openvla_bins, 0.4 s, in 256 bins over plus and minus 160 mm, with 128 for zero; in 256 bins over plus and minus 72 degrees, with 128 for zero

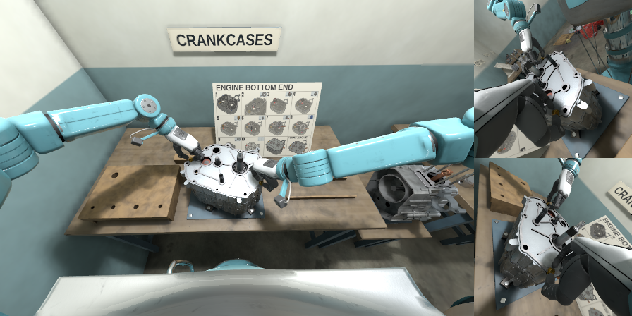R 82 84 532, 1 61 79, -64 -60 48, 7, tips 17 31 106, 18 63 109, 7 44 69. L -169 5 591, -1 61 79, -98 -15 10, 7, tips 18 -31 107, 18 -63 108, 6 -44 74. Base. Camera 653, 0 -61 -79

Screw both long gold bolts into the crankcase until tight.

127 128 128 128 100 93 17 129 129 128 128 128 127 128 128 130 127 127 128 128 100 92 18 128 128 128 128 128 128 128 128 128 128 128 128
